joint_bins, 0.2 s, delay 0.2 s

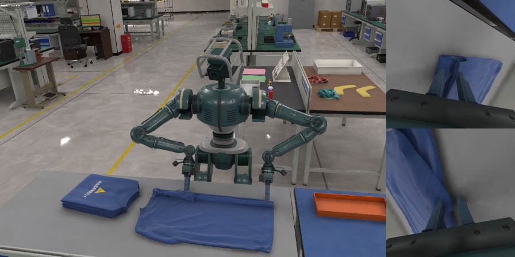R joints 59 47 -116 133 5 -82 17, 322 -165 826, 56 -1 -83, -83 0 -56, 27. L joints 69 69 -120 131 7 -58 7, 363 271 837, 58 0 -82, 82 1 58, 27. Torso joints 446. Base. Camera 1811 210 1875, -89 -19 -41, -19 98 -4

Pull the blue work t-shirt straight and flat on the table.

129 128 130 126 131 130 126 64 129 125 129 124 131 129 127 63 128 128 128 128
